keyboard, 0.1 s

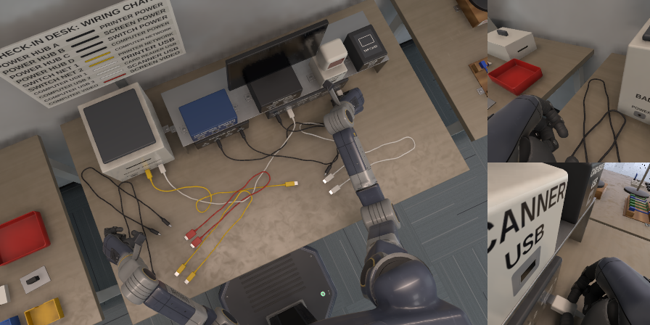R 336 1224 468, -17 91 37, 88 -3 47, 4, tips 18 34 107, 18 61 108, 7 45 63, -10 43 56, -22 42 51. L -333 1122 17, 10 88 46, 98 0 -22, 13, tips 17 -27 107, 17 -67 108, 7 -43 74, -10 -40 66, -22 -39 59. Base. Camera 1996, 0 98 19, 100 0 0

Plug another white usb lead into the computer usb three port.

R> a1 r1 x4
